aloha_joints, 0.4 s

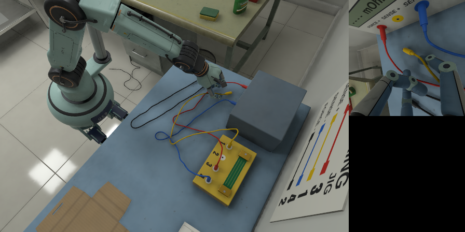R joints -26 13 100 16 22 145, 535 304 36, 40 41 -82, -57 -59 -57, 35, tips 0 28 103, 29 17 147, -13 7 147. Torso joints 55. Base. Camera 723 -209 744, -33 37 -87, 81 58 -6
[-0.460, 0.231, 1.751, 0.281, 0.390, 2.531, 0.25, 0.000, 0.028, 0.103, 0.029, 0.017, 0.147, -0.013, 0.007, 0.147, 0.055, 0.000, 0.000, 0.000]

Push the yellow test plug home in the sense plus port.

[-0.468, 0.193, 1.774, 0.073, 0.477, 2.640, 0.25, 0.000, 0.028, 0.102, 0.030, 0.017, 0.147, -0.014, 0.008, 0.147, 0.055, 0.000, 0.000, 0.000]
